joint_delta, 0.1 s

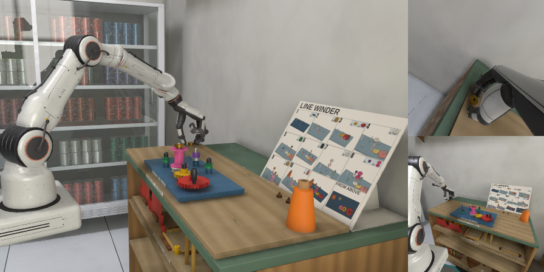R joints -21 31 82 -42 45 40, 766 208 36, -1 0 -100, 98 -20 0, 38, tips 21 36 176, 33 96 178, 9 96 178, -14 57 94, -30 55 85. Torso joints 290. Base. Camera -91 -1173 389, 55 81 -20, 83 -56 2

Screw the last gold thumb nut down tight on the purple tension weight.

R500501502496497505488t501506500i500496500m500496500r500500500l501500500 B500500500
